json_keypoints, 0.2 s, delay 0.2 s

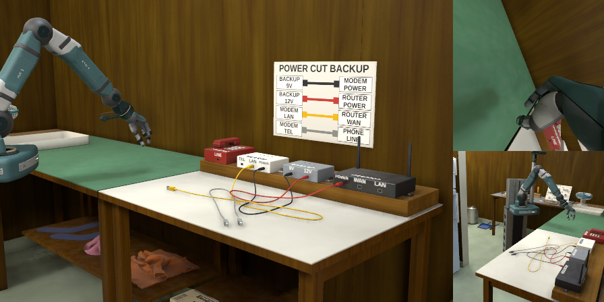R 520 346 130, 34 -10 -94, 51 86 9, 12, tips 15 27 125, 15 66 126, 6 43 74. Base. Camera 737 -1742 453, 5 98 -17, 100 -6 -1
{"arm": {"points": [479.8, 357.7, 242.7, 511.8, 331.9, 128.8, 528.2, 359.5, 131.8], "thumb": [14.8, 27.4, 124.7], "index": [15.4, 66.1, 125.6], "middle": [6.5, 43.1, 73.9]}, "base": [0.0, 0.0, 0.000]}

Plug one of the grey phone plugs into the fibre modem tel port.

{"arm": {"points": [527.8, 250.3, 246.9, 553.7, 218.4, 133.0, 575.4, 241.6, 135.9], "thumb": [15.0, 27.3, 124.7], "index": [15.3, 65.9, 125.6], "middle": [6.5, 43.2, 74.1]}}
